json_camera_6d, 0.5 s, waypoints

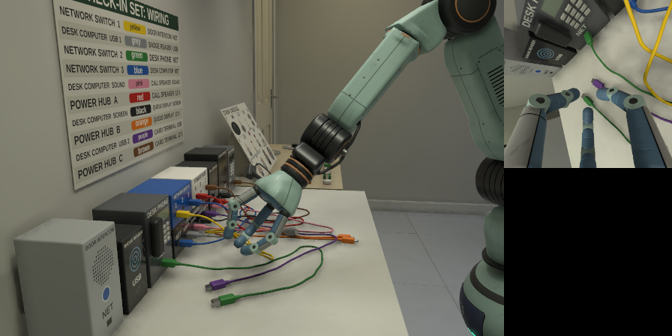R -23 133 746, -65 75 -11, 69 65 33, 30, tips 0 -23 146, 20 12 147, -20 11 147. Base. Camera 381, -1 -98 -22
{"arm": {"position": [-0.023, 0.133, 0.746], "rotation": [-0.321, -0.142, 0.937, 0.687, 0.646, 0.333], "gripper": 0.030, "thumb": [0.000, -0.023, 0.146], "index": [0.020, 0.012, 0.147], "middle": [-0.020, 0.011, 0.147]}, "base": [0.000, 0.000, 0.000]}

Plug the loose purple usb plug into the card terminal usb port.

{"arm": {"position": [-0.029, 0.167, 0.756], "rotation": [-0.446, -0.185, 0.876, 0.545, 0.720, 0.430], "gripper": 0.030, "thumb": [0.000, -0.023, 0.147], "index": [0.020, 0.012, 0.147], "middle": [-0.020, 0.011, 0.147]}, "base": [0.000, 0.000, 0.000]}
